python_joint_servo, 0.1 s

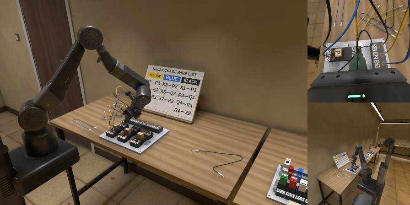R joints 31 50 81 33 73 -138, 473 -172 67, 0 61 -79, 100 0 0, 5. Torso joints 473. Base. Camera -372 -1022 677, 73 56 -39, 59 -80 -5
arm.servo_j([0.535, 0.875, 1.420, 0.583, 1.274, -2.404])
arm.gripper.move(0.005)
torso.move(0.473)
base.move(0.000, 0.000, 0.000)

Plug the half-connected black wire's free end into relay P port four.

arm.servo_j([0.534, 0.879, 1.421, 0.582, 1.267, -2.405])
arm.gripper.move(0.000)
